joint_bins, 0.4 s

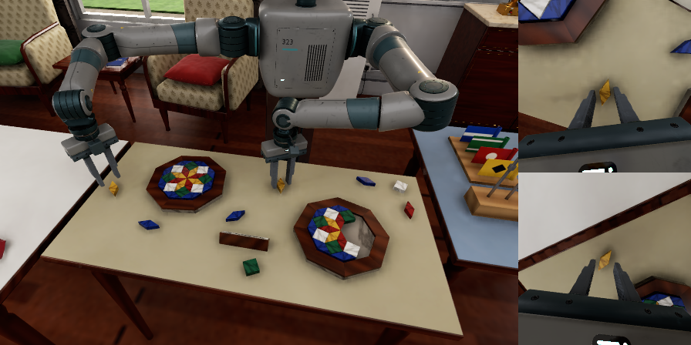R joints 86 87 -91 100 -91 84 -34, 461 -621 58, 0 0 -100, -74 67 0, 41. L joints 90 6 -102 112 -95 79 128, 437 -75 24, 0 0 -100, 36 -93 0, 40. Torso joints 643. Base. Camera 1112 -145 695, -73 0 -68, -1 100 1

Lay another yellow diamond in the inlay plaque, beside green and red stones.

128 128 128 128 128 128 128 82 128 128 128 128 129 128 128 1 128 128 128 128
